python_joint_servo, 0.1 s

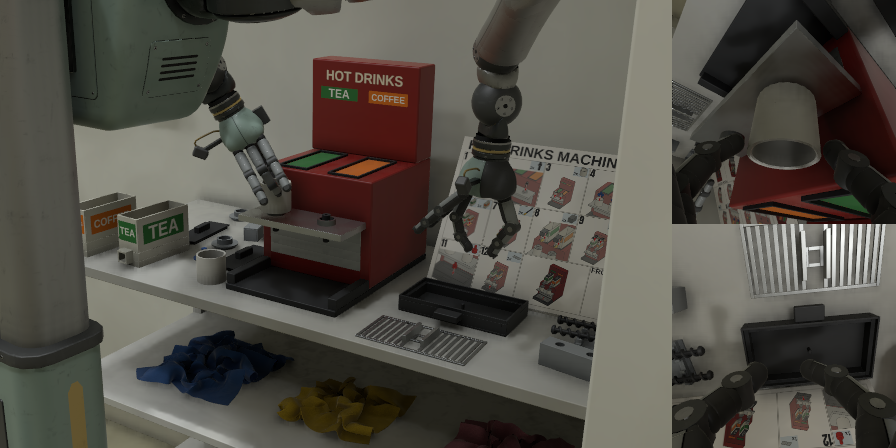R joints 99 48 -125 95 -60 5 43, 524 -320 148, -2 3 -100, -6 100 4, 25, tips 0 -22 145, 23 103 129, 0 21 146, -23 103 129. L joints 99 41 -124 127 -35 -26 26, 467 70 200, 34 -38 -86, 73 68 -1, 62, tips 0 41 145, 23 -96 135, 0 -39 147, -23 -96 135. Torso joints 839. Base. Camera -630 -861 576, 77 56 -30, 59 -81 2
right.servo_j([1.724, 0.834, -2.184, 1.663, -1.049, 0.091, 0.749])
right.gripper.move(0.025)
right.move_thumb(0.000, -0.022, 0.145)
right.move_index(0.023, 0.103, 0.129)
right.move_middle(0.000, 0.021, 0.146)
right.move_ring(-0.023, 0.103, 0.129)
left.servo_j([1.733, 0.710, -2.172, 2.223, -0.608, -0.459, 0.447])
left.gripper.move(0.062)
left.move_thumb(0.000, 0.041, 0.145)
left.move_index(0.023, -0.096, 0.135)
left.move_middle(0.000, -0.039, 0.147)
left.move_ring(-0.023, -0.096, 0.135)
torso.move(0.839)
base.move(0.000, 0.000, 0.000)

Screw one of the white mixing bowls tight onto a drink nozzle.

left.servo_j([1.746, 0.711, -2.165, 2.231, -0.623, -0.452, 0.462])
left.gripper.move(0.063)
left.move_index(0.023, -0.100, 0.132)
left.move_middle(0.000, -0.040, 0.147)
left.move_ring(-0.023, -0.100, 0.132)
